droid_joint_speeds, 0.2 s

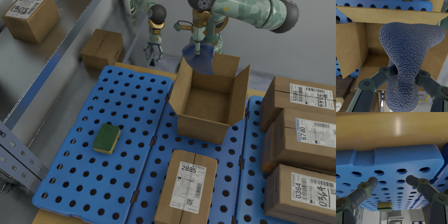R joints 58 15 -78 112 35 -80 -46, 352 98 93, 37 37 -85, -70 71 0, 30, tips 0 -21 97, 0 20 97. L joints 139 75 -110 98 103 -114 68, 337 363 336, -4 4 -100, -71 -70 0, 10, tips 0 25 97, 0 4 96. Torso joints 343. Camera 689 795 855, -28 -48 -83, -87 50 0

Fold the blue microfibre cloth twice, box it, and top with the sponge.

[0.00, 0.00, 0.00, 0.00, 0.00, 0.01, 0.00, 0.64, 0.000, 0.000, 0.000, 0.000, 0.000, 0.000, 0.57, 0.48, -0.50, 0.25, -0.17, -0.12, -0.24, 1.00, 0.000, 0.000, 0.000, 0.000, 0.000, 0.000, 0.001]
